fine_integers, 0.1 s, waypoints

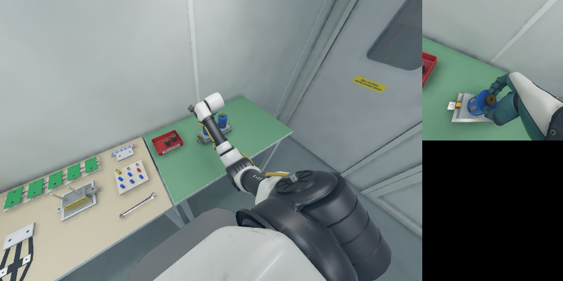R 569 -372 146, 0 -1 -100, 92 -38 0, 33, tips 17 24 123, 23 70 125, 7 74 125, -10 42 59, -22 41 54. Base. Head -34 50. Camera 56 -48 701, 53 -36 -77, -56 -83 0
56943,-37174,14628,26064,17452,-43,3300,1706,2418,12332,2346,7004,12457,672,7433,12513,-966,4180,5929,-2211,4057,5351,0,0,0,-5971,8736

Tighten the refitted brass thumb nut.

56795,-37249,16698,26282,17285,-23,6877,1495,443,12452,2355,8991,12509,650,8995,12523,-972,4054,6365,-2158,3953,5717,30,15,2,-5929,8728
